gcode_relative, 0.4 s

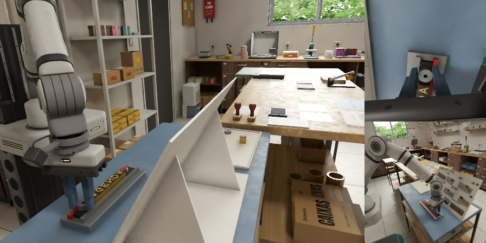R 554 -292 48, 0 0 -100, -94 -33 0, 25. Base. Camera 956 -589 364, -45 83 -31, 88 47 -3

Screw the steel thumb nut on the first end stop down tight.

G91 G1 X-4.0 Y0.7 Z-0.1 A0.4 B0.3 C-48.8 S23.2
